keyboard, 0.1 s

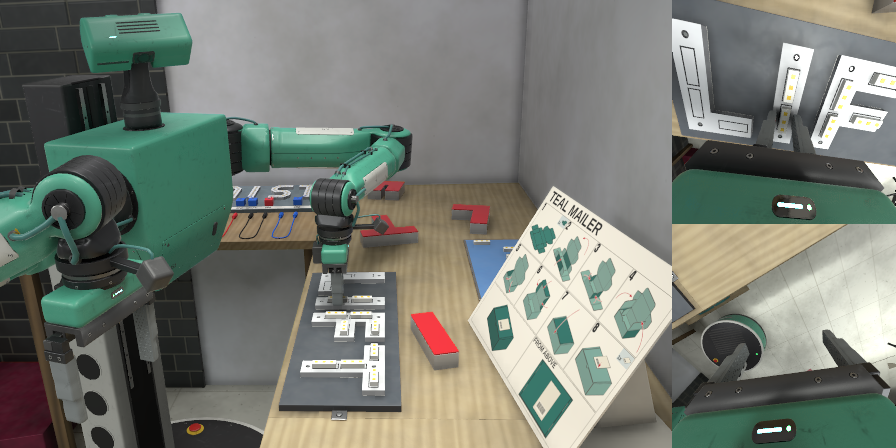R -260 384 603, 0 100 0, -36 0 -93, 110. L -20 572 1167, 0 100 0, -7 0 -100, 23. Base. Camera 606, -1 34 94, 100 4 0

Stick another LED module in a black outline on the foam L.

L> r8
